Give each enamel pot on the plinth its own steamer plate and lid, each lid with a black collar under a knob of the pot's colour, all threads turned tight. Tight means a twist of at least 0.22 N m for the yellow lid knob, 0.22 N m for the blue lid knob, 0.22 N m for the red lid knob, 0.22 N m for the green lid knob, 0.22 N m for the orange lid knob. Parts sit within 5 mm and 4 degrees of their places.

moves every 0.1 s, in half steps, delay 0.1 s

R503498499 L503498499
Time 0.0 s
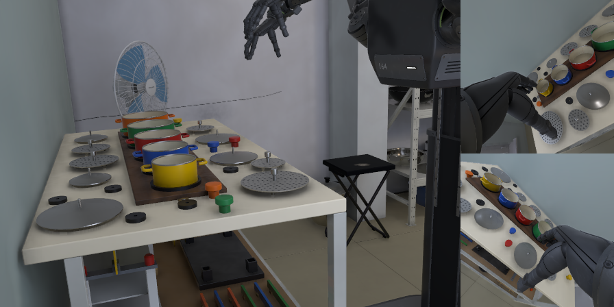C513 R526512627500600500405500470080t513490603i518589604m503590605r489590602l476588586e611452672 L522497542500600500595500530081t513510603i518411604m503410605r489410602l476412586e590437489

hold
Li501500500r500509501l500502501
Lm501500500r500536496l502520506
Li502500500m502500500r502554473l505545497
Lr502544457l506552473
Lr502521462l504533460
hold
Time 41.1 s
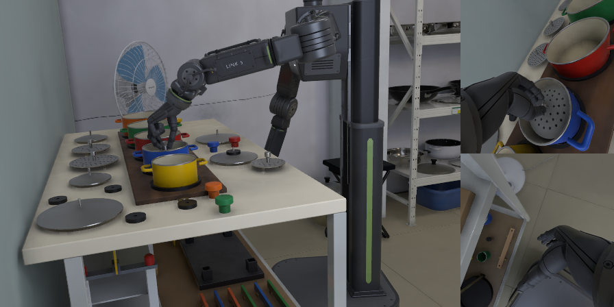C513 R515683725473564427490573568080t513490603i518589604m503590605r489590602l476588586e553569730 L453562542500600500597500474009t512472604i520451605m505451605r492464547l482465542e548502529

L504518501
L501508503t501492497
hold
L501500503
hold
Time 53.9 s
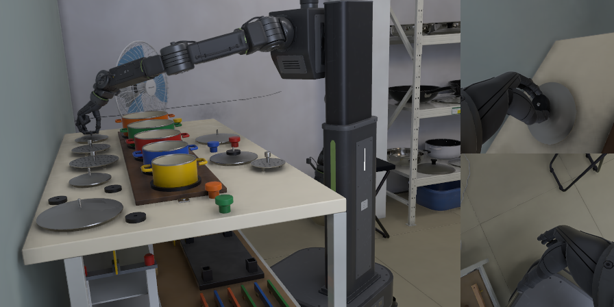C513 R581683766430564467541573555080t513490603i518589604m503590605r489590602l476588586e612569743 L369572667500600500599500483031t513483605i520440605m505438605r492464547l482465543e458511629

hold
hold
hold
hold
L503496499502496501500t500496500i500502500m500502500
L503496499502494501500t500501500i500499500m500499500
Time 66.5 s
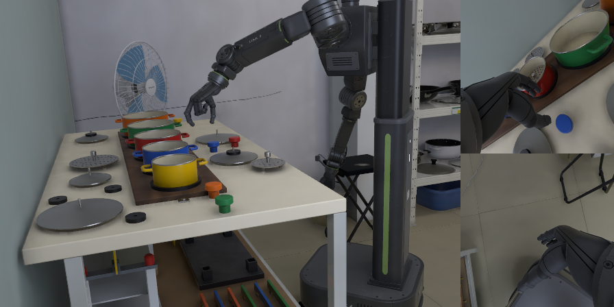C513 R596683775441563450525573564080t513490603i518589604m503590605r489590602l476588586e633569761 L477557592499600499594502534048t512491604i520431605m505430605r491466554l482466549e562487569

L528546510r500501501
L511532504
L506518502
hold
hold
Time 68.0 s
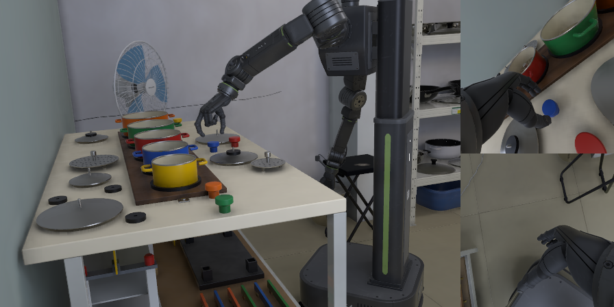C513 R596683775441564450525573564080t513490603i518589604m503590605r489590602l476588586e633569761 L482565594500600499594501534049t512491604i520431605m505430605r491466556l482466549e563487569

L500534500
L501534503
L502528501
L502520501t501497500i500503500m500503500l501501501
L502512501t501491500i500509500m500508500
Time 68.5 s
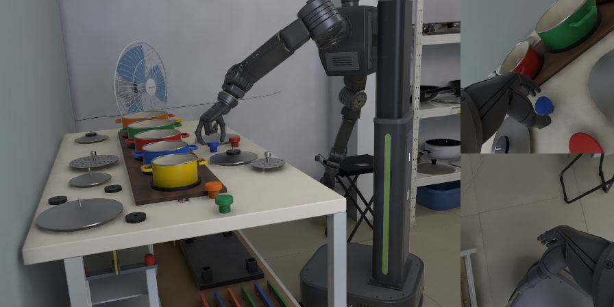C513 R596683775441564450525573564080t513490603i518589604m503590605r489590602l476588586e633569761 L482572594500600500594499534048t512491604i520431605m505430605r491466556l482467549e560489570

L502506501t500488500i500512500m500512500
Lt500497500i500501500m500501500
Lt501490499i500504500m500504499r500499498l500500499
Lt502481495i499508498m500507497r500500497l500500498
Lt502475492i499513497m500512496
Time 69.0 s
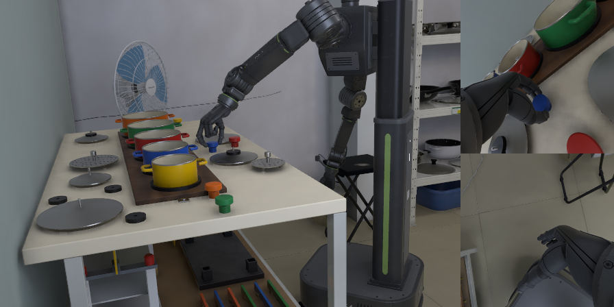C513 R596683775441564450525573564080t513490603i518589604m503590605r489590602l476588586e633569761 L482573594500600500594500534031t513481604i520438605m505438605r492466555l482467549e559489570

Lt502478493r500500498l501500498
Lt502478493i499514497m499513497r500500498l501499498
Lr500500498
Li498513497r500500498l500500498
Lt502477492m500512496r500500498l500500498
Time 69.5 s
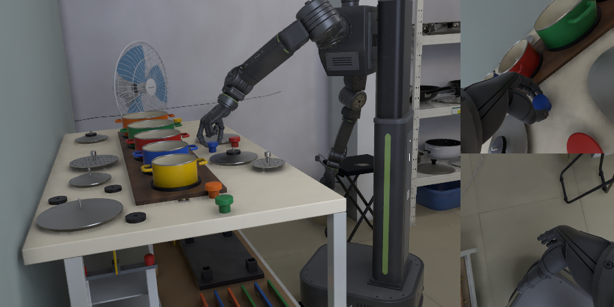C513 R596683775441564450525573564080t513490603i518589604m503590605r489590602l476588586e633569761 L482573594500600500594500534028t513480604i521440605m505439605r492466551l483466546e559489570

hold
L502486501500496500500r500500498l500500498
L501462498500492500500
L493432491499486502500e523492495
L479404480499480502500r500499499l500499499e523492495
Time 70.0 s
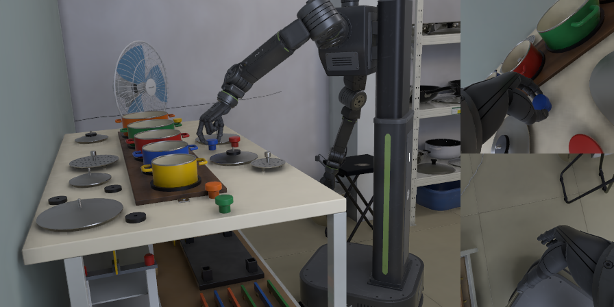C513 R596683775441564450525573564080t513490603i518589604m503590605r489590602l476588586e633569761 L481570594500600500593500537028t513480604i520440605m505439605r492467549l482467544e560488570

L466390469500476500500
L458392462500476500500
L460408463500480500500
L466430469500486500500t502477493r500499499l500499500
L478452479
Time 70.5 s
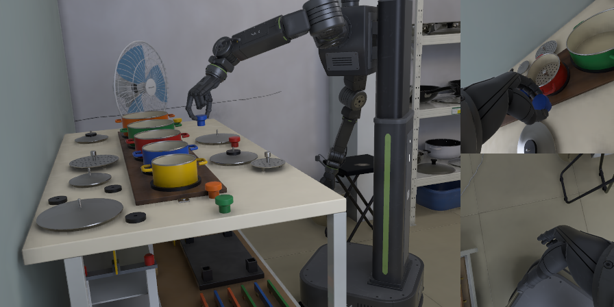C513 R596683775441564450525573564080t513490603i518589604m503590605r489590602l476588586e633569761 L474550587500600500586500551028t513480604i520440605m505439605r492466548l482466543e562487569

L487472489
Lt501478493i498512497m500511496r499499499
L501494498t501479493i498511497m500510496
Lt501480494
Lt502479493i499512497
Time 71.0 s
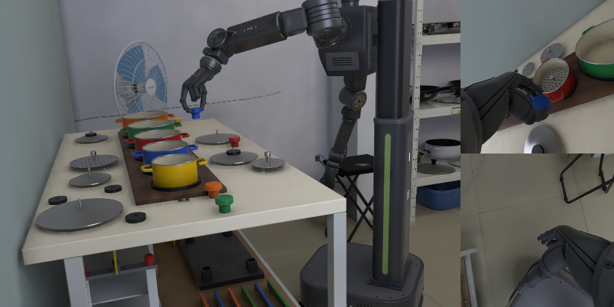C513 R596683775441564450525573564080t513490603i518589604m503590605r489590602l476588586e633569761 L471545585500600500585500552028t512480604i520440605m505439605r491464547l482465543e561487570

Lt502477493m500511497 B501501499
B504504492
Lm500511496 B509509480
L497502501 B516516465
B523522452
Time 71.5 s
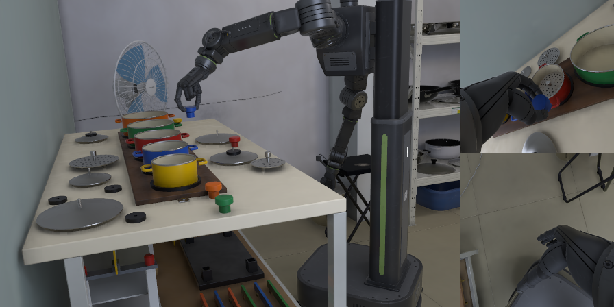C513 R596683775439563453527573562080t513490603i518589604m503590605r489590602l476588586e632569760 L465545590500600500587500549028t512480604i520440605m505439605r491464547l482465543e556487571

B528527442
B532530434
B534531429
B535532427
B534531429
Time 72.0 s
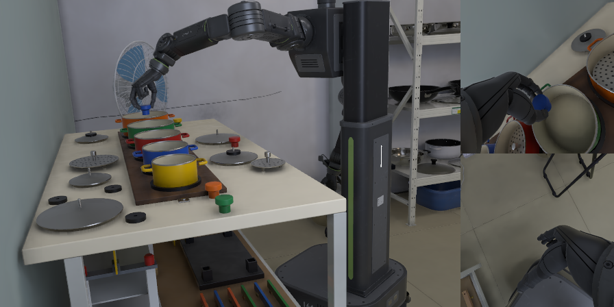C513 R597683774429564469542573554080t513490603i518589604m503590605r489590602l476588586e629569752 L425546626500600500596500527028t512480604i520440605m505439605r491464547l482465543e512487584

B532529434
B528526442
B523522452
B517516465
B510509479
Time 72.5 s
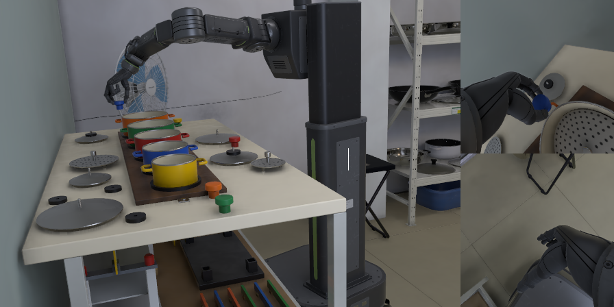C513 R597683774424564486553573543080t513490603i518589604m503590605r489590602l476588586e623569744 L396546670501600500600499504028t512480604i520440605m505439605r491464547l482465543e467487612

hold
hold
hold
hold
hold
